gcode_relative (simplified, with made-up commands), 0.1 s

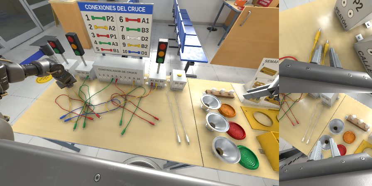R 442 -374 297, 30 30 -91, 71 -71 0, 26. L 586 638 16, 33 43 -84, 79 -61 0, 25. Base. Camera 125 12 617, 62 10 -78, 16 -99 0

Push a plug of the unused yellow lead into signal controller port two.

T2 G91 G1 X0.0 Y0.0 Z-0.4 A0.0 B0.0 C0.0 S0.0
